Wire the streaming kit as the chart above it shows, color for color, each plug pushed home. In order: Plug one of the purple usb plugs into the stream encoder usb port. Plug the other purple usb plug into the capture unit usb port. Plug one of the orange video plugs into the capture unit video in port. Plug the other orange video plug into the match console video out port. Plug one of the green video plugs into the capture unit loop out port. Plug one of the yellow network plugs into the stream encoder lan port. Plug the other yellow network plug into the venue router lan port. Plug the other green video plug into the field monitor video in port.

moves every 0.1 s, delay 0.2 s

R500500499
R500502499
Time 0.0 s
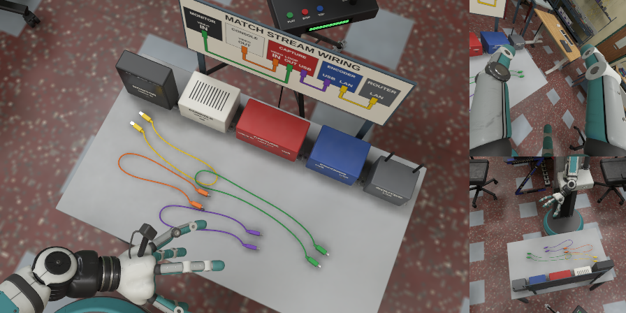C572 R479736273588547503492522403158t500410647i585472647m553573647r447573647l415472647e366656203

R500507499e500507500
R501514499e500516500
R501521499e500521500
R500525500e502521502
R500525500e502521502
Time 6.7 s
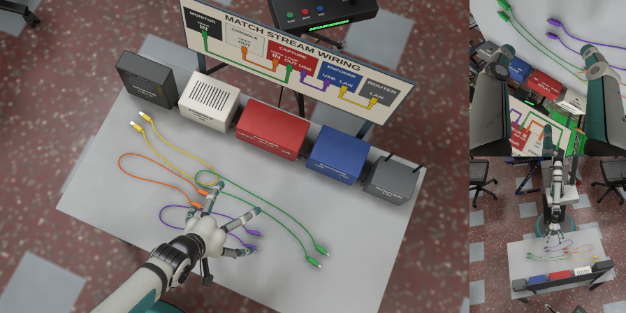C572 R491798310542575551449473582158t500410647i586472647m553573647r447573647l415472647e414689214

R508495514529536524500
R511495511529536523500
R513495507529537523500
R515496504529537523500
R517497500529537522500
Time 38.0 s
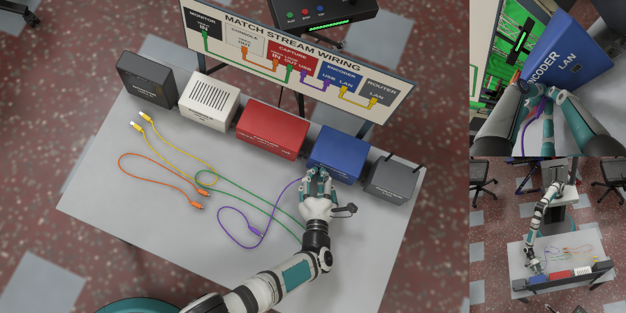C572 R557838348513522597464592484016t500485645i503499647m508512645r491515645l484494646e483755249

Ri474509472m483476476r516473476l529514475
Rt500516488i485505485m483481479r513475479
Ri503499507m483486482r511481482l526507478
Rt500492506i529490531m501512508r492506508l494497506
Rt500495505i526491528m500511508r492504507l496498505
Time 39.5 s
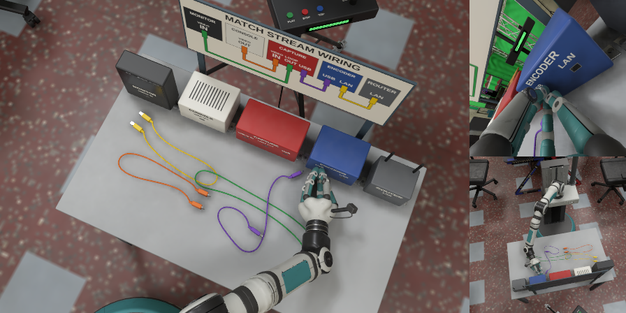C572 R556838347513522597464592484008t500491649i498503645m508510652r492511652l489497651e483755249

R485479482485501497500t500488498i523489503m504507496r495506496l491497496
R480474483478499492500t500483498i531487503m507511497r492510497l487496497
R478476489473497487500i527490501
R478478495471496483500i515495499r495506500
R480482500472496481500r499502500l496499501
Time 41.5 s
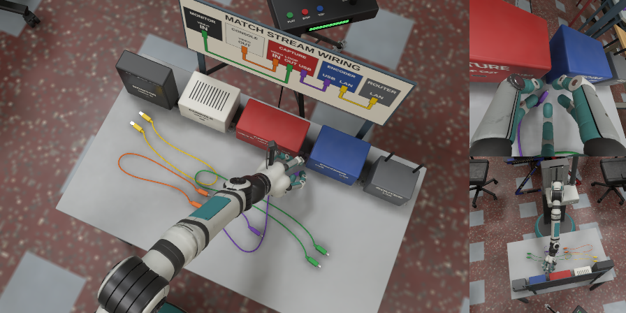C572 R538835351562564545540523411037t500473646i525492647m516522646r484522646l475492647e452725264

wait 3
R501499498
hold
R500499498
hold
hold
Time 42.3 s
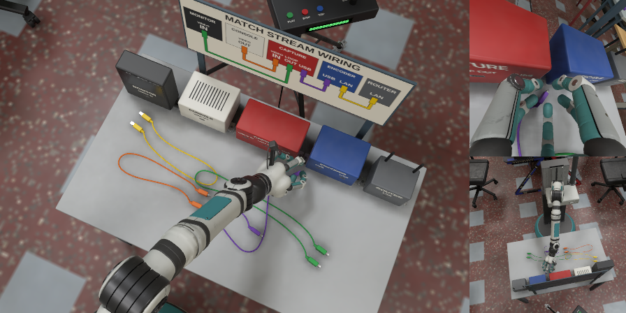C572 R538835351562564545540524411037t500473646i525492647m516522646r484522646l475492647e453726264

R502503497
R505508496500501500500
R506511498
R504511500
R502510500
R501508500t500501500i498500500m499499500r501499500l502500500
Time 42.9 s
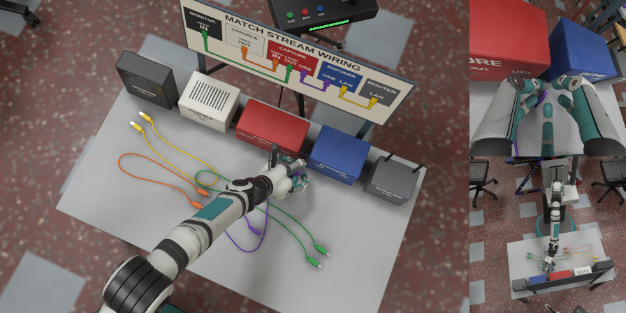C572 R540839351563564544539524411037t500473646i525492647m516522646r484522646l475492647e455729265

R501506499i496501499m499498499r501498499l503501499
R500505499t500505498i492502496m496494497r504494497l508502496
R500504499t500502500i497501500m499498500r501498500l503501500
R500504499t500503501m499498501r501498501l502501501
Rt500499501i501500501m501501501r499501501l498500501
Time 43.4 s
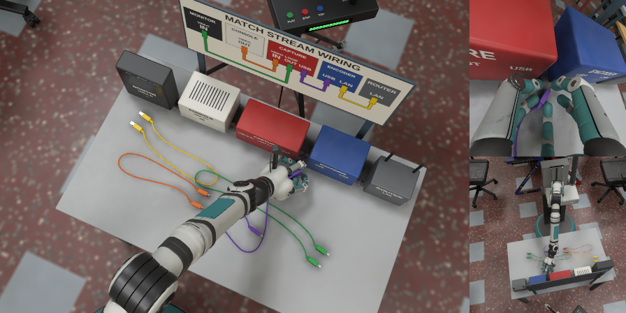C572 R540843351563564544539524411030t500476645i520493645m513518645r487519645l479493645e456731266

Rt500504499i494502498m497495498r502496499l505502498
R500501499t500506497i491503496m495493496r504494497l507503496
Rt500508497i489504495m493491496r505492496l510504496
Rt500506497m495493496r504492496l508504496
Rl506504497
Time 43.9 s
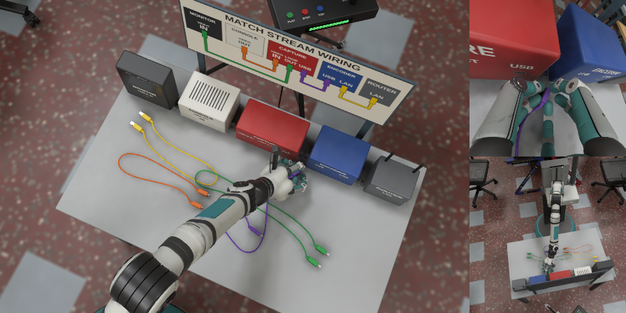C572 R540844351563564544539523411020t500481645i514495644m510514644r491516644l484493644e456732266

Rt500502499i497501498m498497498r502493497l505504497
Rt500502500i497501499m498498499
Ri498501499
Ri498501499m499498499r501493497l504505498
Rt500502499i497501499m498497499r502492497l505505498
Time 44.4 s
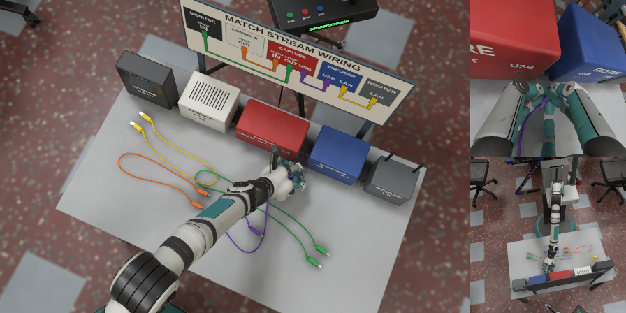C572 R540844351563564544539524411012t500486643i509497642m507510642r493514643l488493643e456732266

hold
Rl505505497
Rt500503499i497502498m498496498l505505497
hold
Rr502492496
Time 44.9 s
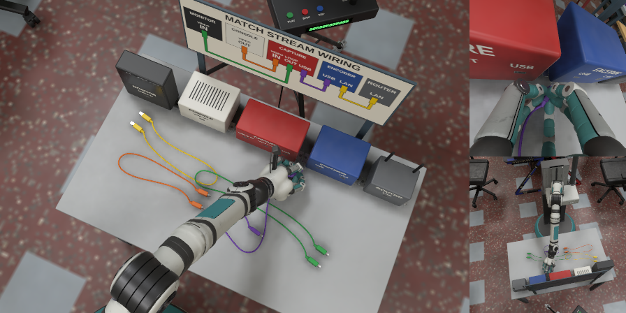C572 R540844351563564544539524411012t500486643i508497642m507510642r494514644l488493644e456732266

Ri497502498l506505497
hold
Rt500503499i496502498
Rm497496498
Rr502491496
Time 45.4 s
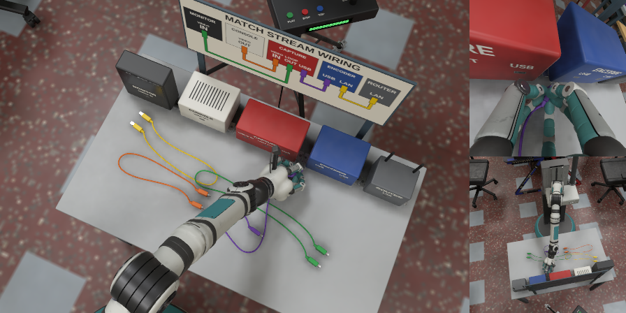C572 R540844351563564544539524411011t500486644i508497642m507510642r494514644l489493644e456732266

Rl506506496
Rt500503498r503491496
Ri496502498l507506496
Rm497495497
hold
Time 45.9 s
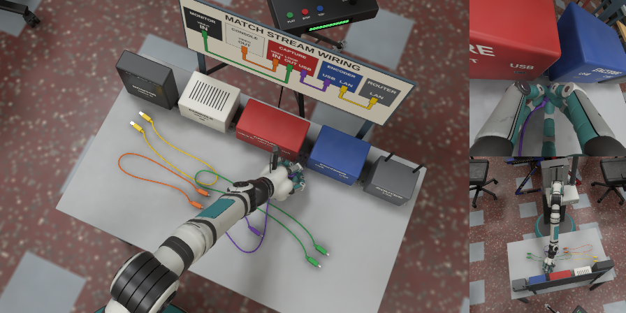C572 R540844351563564544539524411011t500487644i508497642m507510643r494514645l489493644e456732266

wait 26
R499498499
R499491499
R500484499
R500479499
R500480499
R499487499
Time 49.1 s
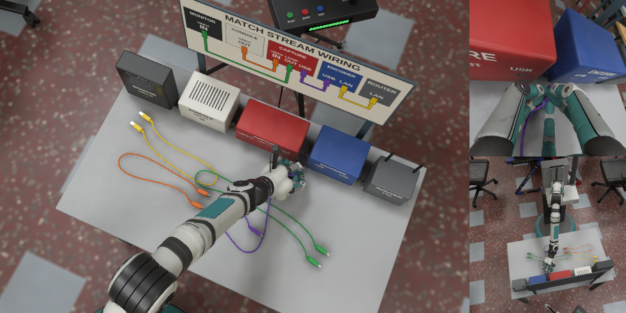C572 R540840351563564544539524411011t500487644i508497642m507510643r494514645l489493644e455729265

hold
R500499499
hold
hold
hold
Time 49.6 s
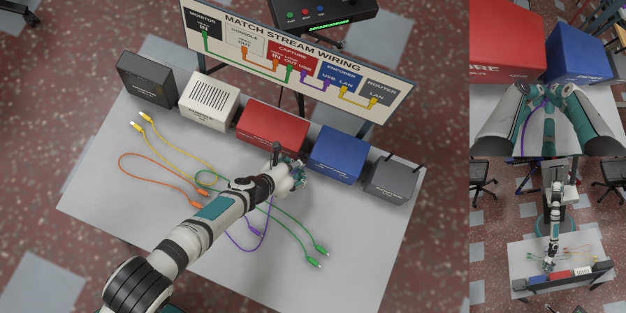C572 R540835351563564544539524411011t500487644i508497642m507510643r494514645l489493644e454727264

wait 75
R500483493506501508500
R501468488512502516500t500510495i488504492m492489492r507484490l514508490
R502466484513502519500t500517489i478507482m486480482r514475480l524512480
R502478483512502520500t500519487i476508479m484478479r515473477l527513477
R503485482513503523500t500518487
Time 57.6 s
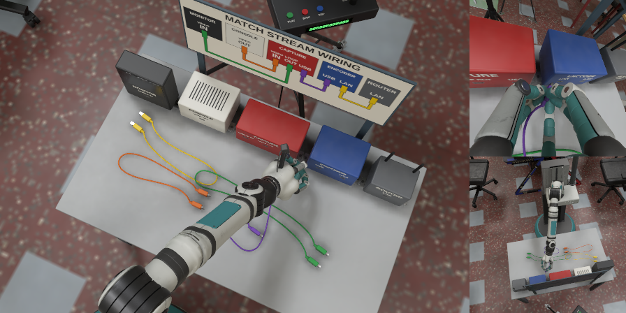C572 R541826347552568551531541414008t500488643i506498642m506509642r495513644l490493644e454720256

R505487480514503526500
R506491481516503527500
R506495482517502526500
R507500485518501525500
R509502488519500524500
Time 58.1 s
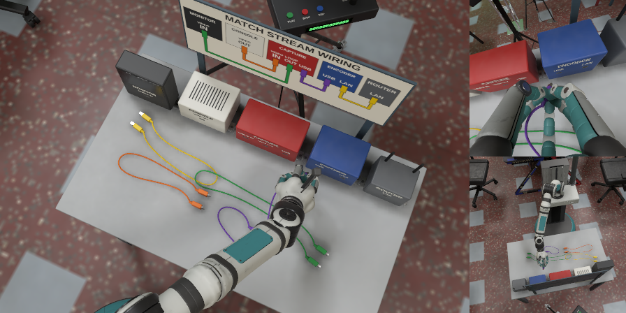C572 R542821338520568571497572431006t500489643i506498641m505508642r495512644l490493643e461718246

R509507490519500523500
R510510493519499522500
R510514496519497521500
R511517499519496520500
R511518502518495516500
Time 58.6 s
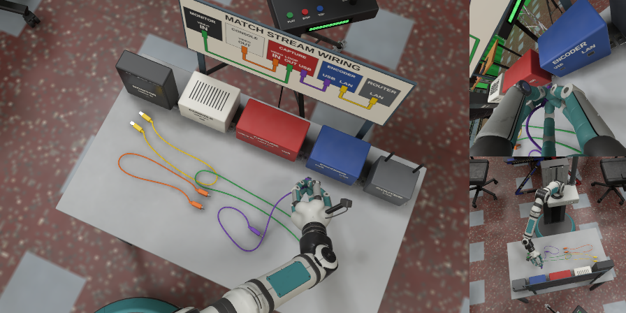C572 R547824335497546589468584455006t500489643i506498641m505508642r495512644l490493643e477733242

R510518505516494511500
R508516507513495507500
R507515508511496504500
R505513509507497500500
R504511508504498498500
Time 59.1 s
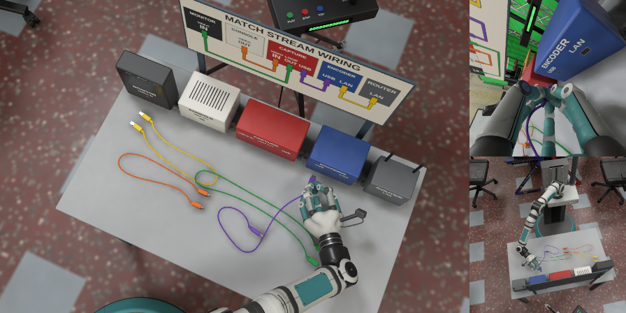C572 R552833338481520596455585474006t500489643i506498641m505508642r495512644l490493643e488762243

R502504506
hold
R499498500500501499500
hold
hold
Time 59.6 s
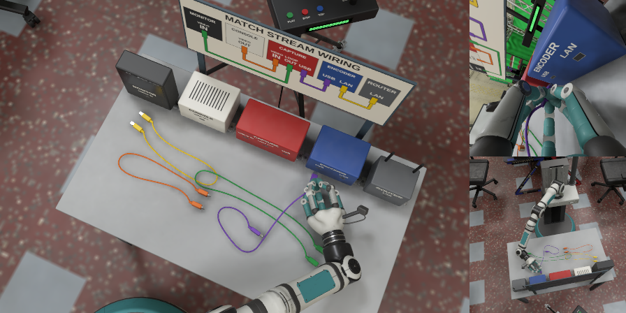C572 R554836341480517597457587476006t500489643i506498641m505508642r495512644l490493643e488770244

hold
hold
R498498500
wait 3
R499500502501505497500
R499501504501509495500
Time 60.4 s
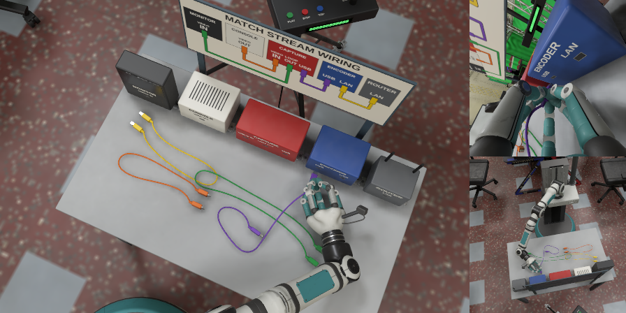C572 R553836341480517597457587476006t500489643i506498641m505508642r495512644l490493643e488769244

R500500505500507496500
R501500504500503499500
R502499504
R501499503
R500499502
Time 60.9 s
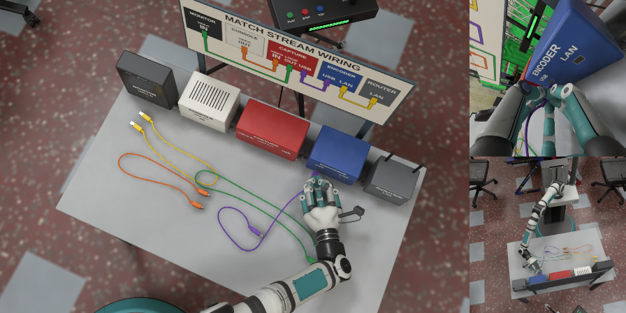C572 R554837344490517598459589481006t500489643i506498641m505508642r495512644l490493643e487766246

R500499502
R500498503
R500498503
hold
R499499503
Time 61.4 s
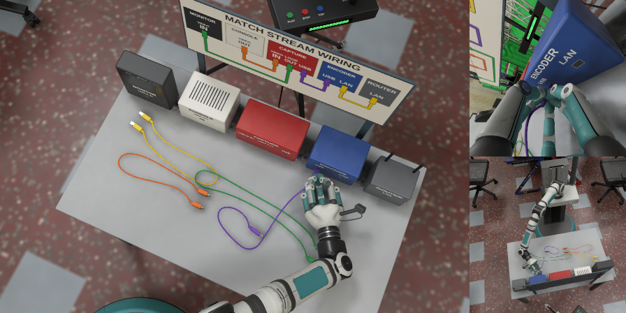C572 R555837345490517598459589481006t500489643i505498641m505508642r495512644l490493643e487767246

hold
hold
R499499503501500497500t500518487i477508480m485478479r515473476l528514476
R499499503502499494500t500519487i476508479m484477478r516473475l528514475
R499499503504499490500
R499499503506499487500
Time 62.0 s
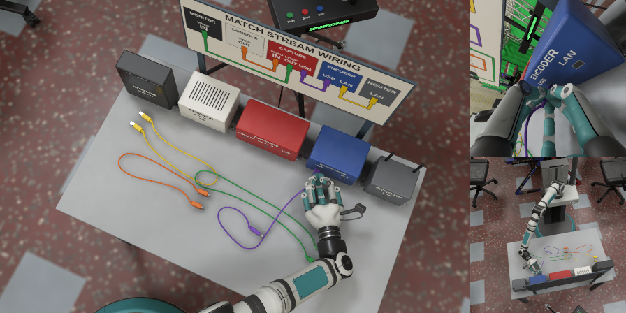C572 R555837345490516598461590481006t500489643i505498641m505508642r495512644l490493643e487768246

R499498503505499490500
hold
Rl529514475
hold
Rt500519486m484477477
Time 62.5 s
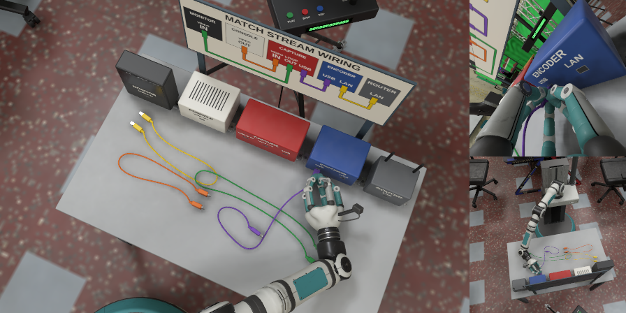C572 R555837345490512599474596486006t500490643i505499641m505508642r496513644l490493643e487770246

R499497504r516472474
R499497505
hold
R499496506
hold
R499497506
hold
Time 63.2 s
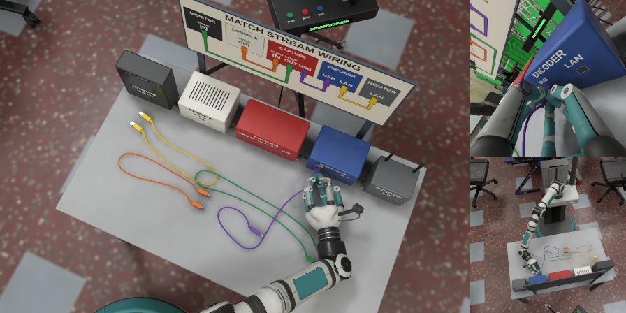C572 R555837345490512599474596486006t500490643i505499641m505508642r495513644l490493643e487770246

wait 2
R499496505
R499496503
hold
R499495504
hold
R499495505
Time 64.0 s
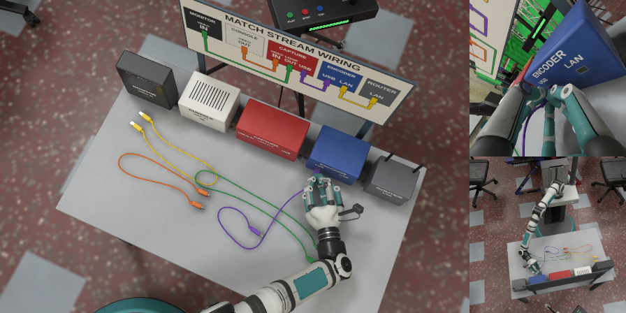C572 R555837345490512599474596486006t500490643i505499641m505508642r495513644l490493643e487770246

R499495506
hold
hold
R499497503
R499498501
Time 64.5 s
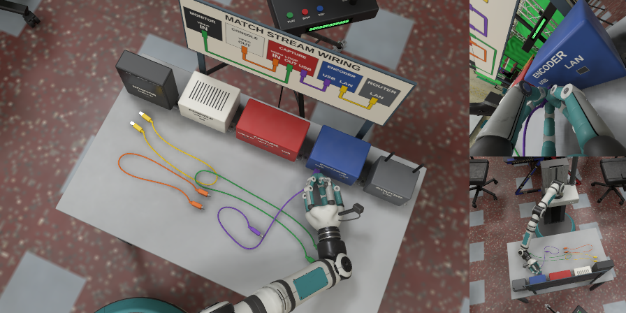C572 R555837345490512599474596486006t500490643i505499641m505509642r495513644l490493643e487770246

R499498501
R499498501
hold
hold
R499497503
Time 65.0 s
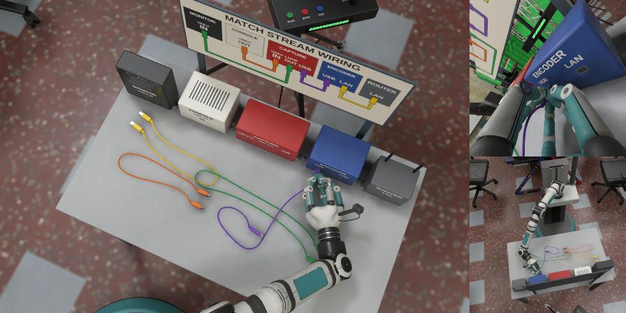C572 R555837345490512599474596486006t500490643i505499641m505508642r496513644l490493643e488770246

R500497504
R500497505
hold
R500497505
hold
hold
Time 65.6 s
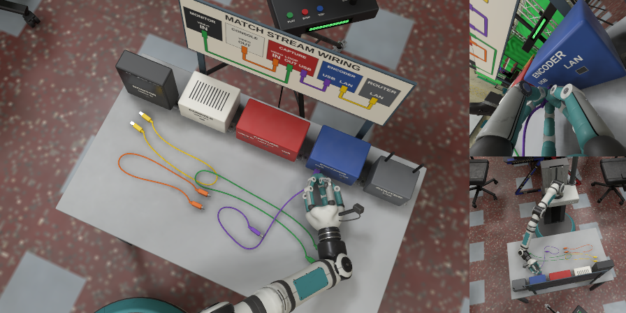C572 R556837345490512599474596486006t500490643i505499640m505508642r496513644l490493643e488771246

R498497503499503503500
R497497501498506507500
R497497501497505509500
R498497501497503510500
R499498502498501507500
R499498503
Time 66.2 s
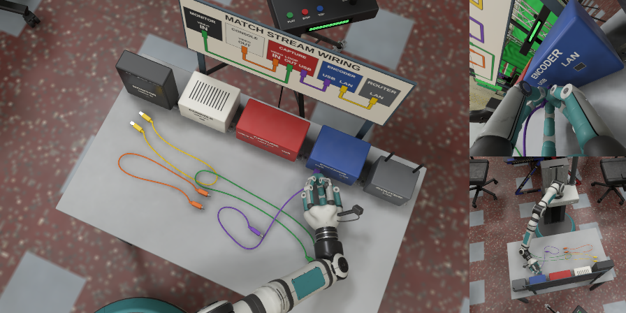C572 R555837345494514599464592485006t500490643i505499641m505508642r496512644l490493643e487765246

R500498504
R500498505
hold
hold
R499499504
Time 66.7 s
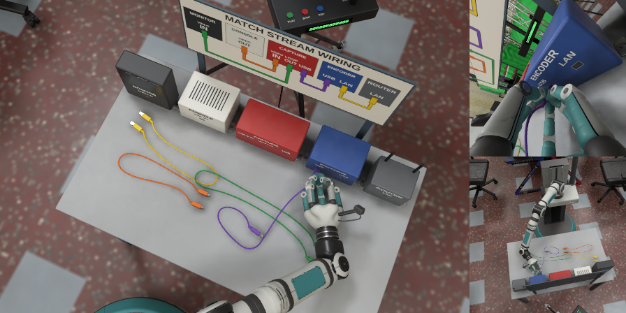C572 R556837345494515599460590483006t500490643i505499640m505508642r496513644l490493643e487766246

R499500503
R499501504
hold
R499501505
R499501506
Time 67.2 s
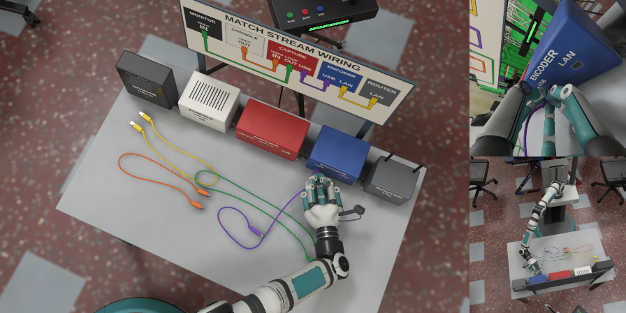C572 R555837345494515599460590484006t500490643i504499640m505508642r496512644l490493643e487766246

R500500507
R500500508
hold
hold
hold
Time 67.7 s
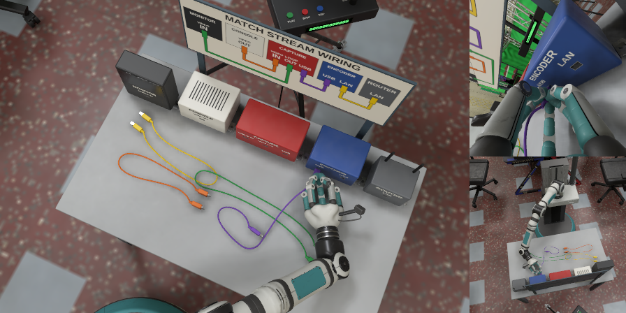C572 R556837345494515599460590484006t500490643i504499640m505508642r496512644l490493643e487767246

hold
R499501507499500499500
hold
R500502507499501499500
R500502508
R499501508499500499500r516472475
R498501505
hold
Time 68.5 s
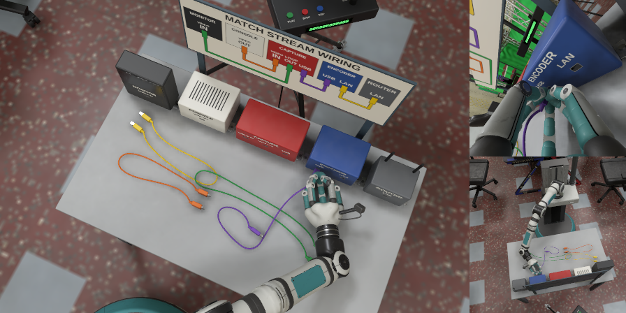C572 R556838347494516598461590482005t500490643i504498640m505508642r496512643l490493643e487768247

hold
Rm484478478
hold
hold
hold
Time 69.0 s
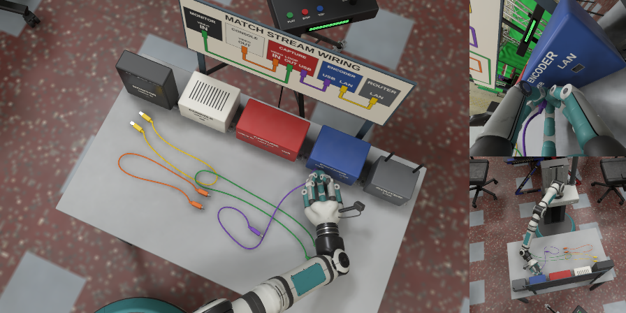C572 R556838347494517598461591482005t500490643i504498640m505508642r496512643l490493643e487768247

R498499499
R497498497t500495504i507498506m505507505r493502503l494502503
R495498495t500497504i506499506
R495497493t500499503i504499505m505506504
R496498494t500504501i500500503
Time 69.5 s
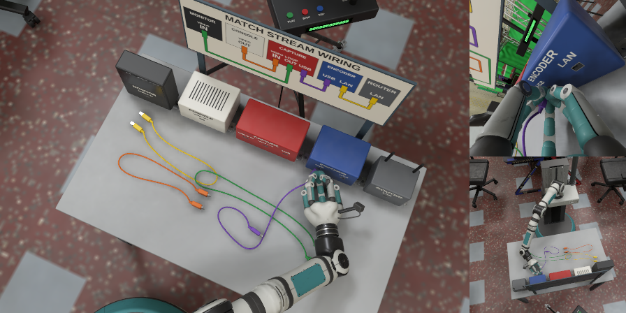C572 R555838346494517598461591482013t500486646i508497644m508511645r493515646l486493646e486766247

R498498497t500506500i497501501
Rt500507500i495501503
Rt500507499i495501502
Rt500509494i487502494m495493495r505491495l509505495
R499498499t500507495i492500492m496494497r503493496l507504496
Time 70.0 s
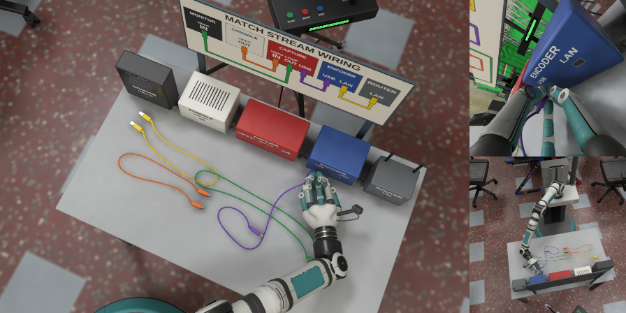C572 R554837345494517598461590482014t500490649i507500650m510514646r490516647l484493647e486764246

R498496497t500504497i496498495m498497499r501495498l504503498
R497493495t500503498i498498496
R496491493t500506496i492499495m497494497r502493497l506505497
R496492493t500511493i486501490m493488492r505488493l512507492
R497494495t500509495i488501493m494490494r504490495l510506494
